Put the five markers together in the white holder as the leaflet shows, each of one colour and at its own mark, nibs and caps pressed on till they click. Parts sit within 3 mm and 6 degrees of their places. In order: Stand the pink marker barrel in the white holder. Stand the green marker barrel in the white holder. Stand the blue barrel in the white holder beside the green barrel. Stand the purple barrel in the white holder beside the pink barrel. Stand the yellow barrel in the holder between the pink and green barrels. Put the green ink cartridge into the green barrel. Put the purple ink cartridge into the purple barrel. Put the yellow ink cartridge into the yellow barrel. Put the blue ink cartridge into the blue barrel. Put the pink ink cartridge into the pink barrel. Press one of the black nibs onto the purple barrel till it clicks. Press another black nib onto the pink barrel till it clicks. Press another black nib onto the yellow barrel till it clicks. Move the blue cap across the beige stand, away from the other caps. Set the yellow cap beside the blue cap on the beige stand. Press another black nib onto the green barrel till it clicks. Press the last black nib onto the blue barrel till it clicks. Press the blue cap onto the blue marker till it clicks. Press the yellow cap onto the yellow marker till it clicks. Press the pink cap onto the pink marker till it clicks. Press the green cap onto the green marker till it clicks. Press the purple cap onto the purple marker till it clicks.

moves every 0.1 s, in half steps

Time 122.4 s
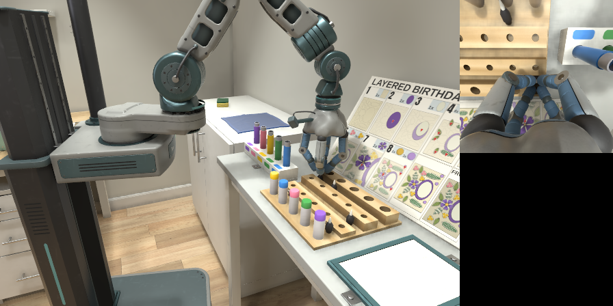C523 R560587436500600500541500591009t500486658i515500657m500514658r486500657e509471437

R500512500t500505500i495500500m500495500r505500500
R500506500t500506500i495500500m500495500r505500500
Rt500506500i495500500m500494500r506500500
Rt500506499i494500499m500494499r506500499
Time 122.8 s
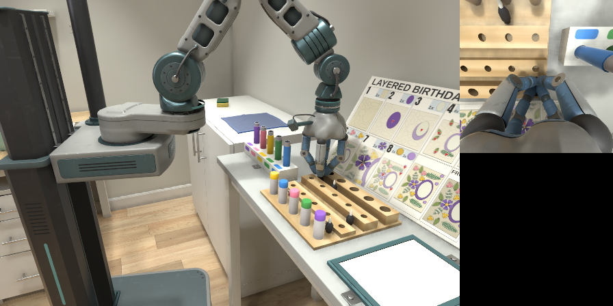C523 R560588436500600500541500591003t500489659i512500659m500511659r489500659e510472437

Rt500507496i493500496m500492496r508500496
Rt500510495i488500494m500487494r513500494
Rt500516491i480500488m500479488r521500488
Ri481500489m500480488
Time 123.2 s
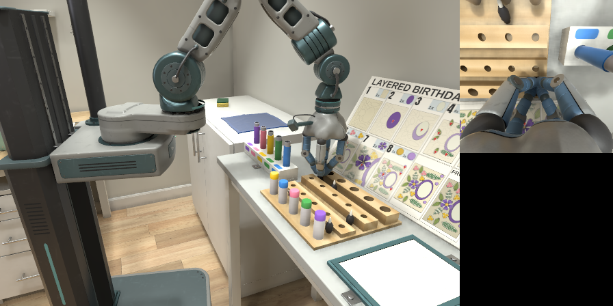C523 R560588436500600500541500591000t500492658i509500657m500509659r492500658e510472437

R499500498i482500490
R499498498
R500496500
R500492500
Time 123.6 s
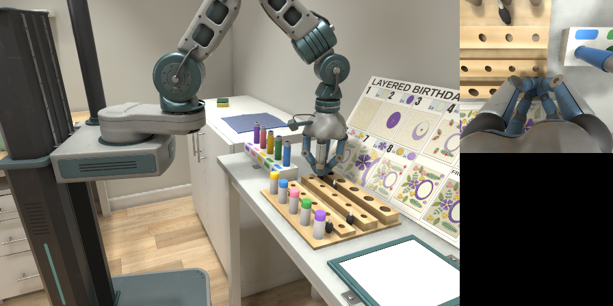C523 R560588436500600500541500591000t500493658i508500658m500509658r493500658e509472437

R500486500
R500470500
R500444500
R495430507
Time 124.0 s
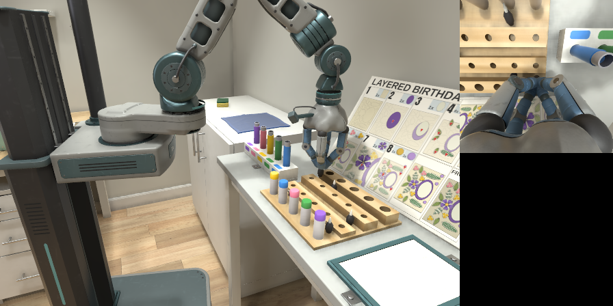C523 R560581436500600500541500591000t500493658i508500658m500509658r493500658e505469437

R485430522
R473438542
R459444562
R450452575
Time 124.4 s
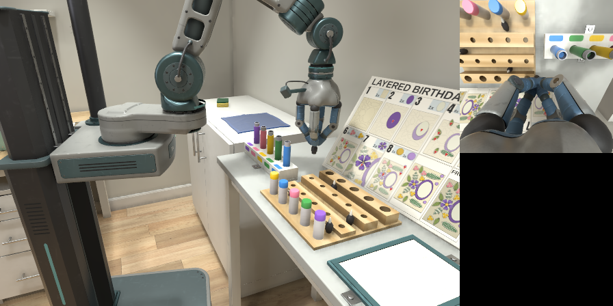C523 R555568444501600500541500591000t500493658i508500658m500509658r493500658e494463441

R446460580
R443466584
R442470585
R443472586
